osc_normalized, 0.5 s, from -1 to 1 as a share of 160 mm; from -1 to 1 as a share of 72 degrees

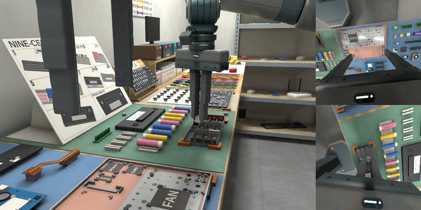R 464 99 70, 0 1 -100, 91 -42 0, 14. L 530 495 215, 0 0 -100, 0 100 0, 128. Base. Camera 376 781 277, 27 -93 -26, -96 -28 -1

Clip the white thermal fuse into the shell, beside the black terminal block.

[0.096, -0.275, -0.119, 0.006, -0.002, 0.260, 0.88, 0.000, 0.000, 0.000, 0.000, 0.000, 0.000, -1.00, 0.000, 0.000, 0.000]
